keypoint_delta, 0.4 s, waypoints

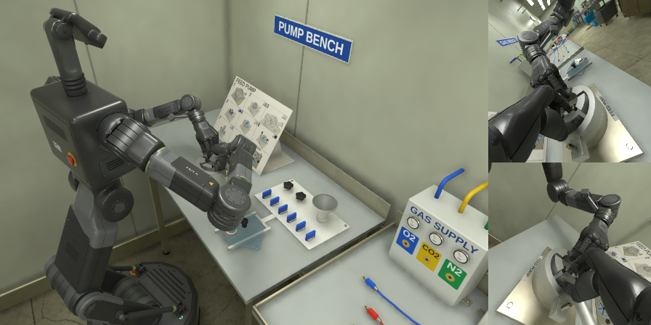R -100 814 1090, -14 97 20, -54 -25 81, 4, tips 16 35 124, 15 63 125, 7 45 63, -10 43 56, -22 41 51. L -149 814 1163, 12 97 -19, -55 22 81, 6, tips 15 -32 124, 16 -61 125, 6 -45 63, -10 -43 56, -22 -42 51. Base. Camera 910, 0 59 81, 100 0 0

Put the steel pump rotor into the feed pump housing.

R500500500501502499496499506t500498500i500503500m500500501r500500500l501499501 L500500500498501504503499496t500502500i500497499m500500500r500500500l501501500 B500500500
